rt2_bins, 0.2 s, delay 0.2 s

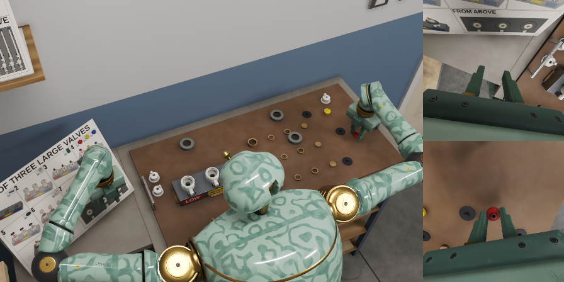R 421 -577 58, 1 -1 -100, -97 -26 -1, 24. L 442 344 147, 0 0 -100, 22 -98 0, 35. Base. Camera -355 362 1348, 58 -26 -78, -40 -92 1

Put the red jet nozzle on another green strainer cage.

0 129 165 133 128 128 128 254 128 128 128 128 128 128 174 128 128 128
